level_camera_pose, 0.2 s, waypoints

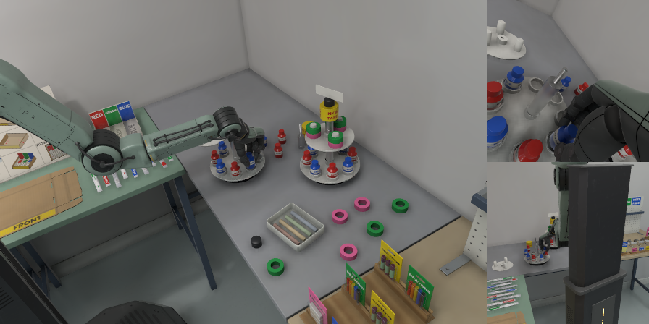R -94 806 1035, 0 100 0, 44 0 90, 23, tips 20 34 148, 31 77 150, 8 76 150, -13 51 68. Base. Camera 893, -9 62 78, 99 14 0
R477702509500600500544500590023t500500500i500500500m500500500r500500500 B500500500

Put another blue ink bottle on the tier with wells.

R477703509499600500544500590008t502520494i499491498m499491496r500499500
